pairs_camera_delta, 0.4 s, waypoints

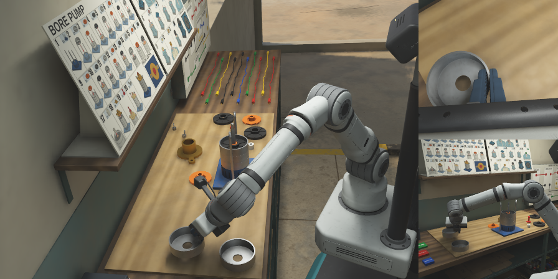R -32 240 1184, -42 48 77, 64 -44 62, 5. Base. Camera 871, -9 -85 -51

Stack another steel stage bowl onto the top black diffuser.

position x=+32 y=-161 z=+23 rotation rx=-0.1 ry=+0.0 rz=+0.1 grip=-5 | base forward=+0 left=+0 turn_left=+0.0
